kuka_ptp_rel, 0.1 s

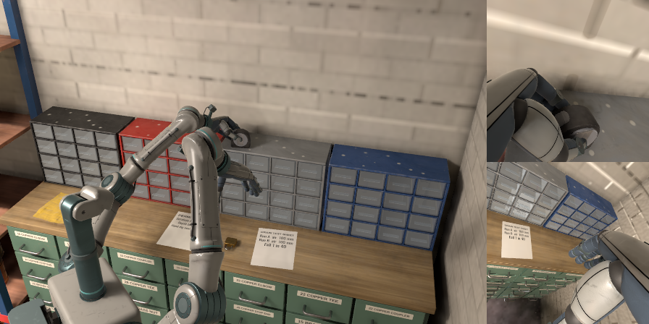R joints 152 30 93 66 -16 -141 90, 416 -120 1444, 0 0 -100, 99 14 0, 93, tips 15 -10 122, 21 103 119, 4 105 123, -13 105 119, -28 101 98. L joints 118 43 99 51 -79 -74 96, 743 325 1343, 58 -57 -58, -70 -72 1, 27, tips 15 -21 122, 21 -63 123, 4 -63 122, -13 -62 119, -27 -62 108. Torso joints 786. Camera -149 -976 2152, 49 71 -51, 82 -57 0

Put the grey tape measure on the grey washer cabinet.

L: PTP_REL {A1 -0.02, A2 -0.03, A3 0.00, A4 -0.08, A5 0.01, A6 0.02, A7 -0.05}
L: GRIP(13.8)
L: SET_thumb({thumb_x -0.5, thumb_y 10.6, thumb_z 2.5})
L: SET_index({index_x 0.1, index_y -6.5, index_z 1.0})
L: SET_middle({middle_x 0.0, middle_y -2.5, middle_z 0.5})
L: SET_ring({ring_x 0.0, ring_y -2.1, ring_z 0.1})
